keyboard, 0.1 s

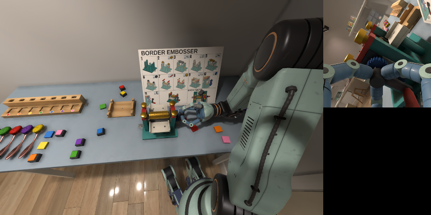R 84 412 275, -99 0 -12, 0 100 1, 15, tips 0 -16 132, 14 7 132, -14 7 132. Base. Camera 507, 0 80 60, 100 0 0

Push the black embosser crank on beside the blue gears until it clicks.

> x15 middle 0 1 -1
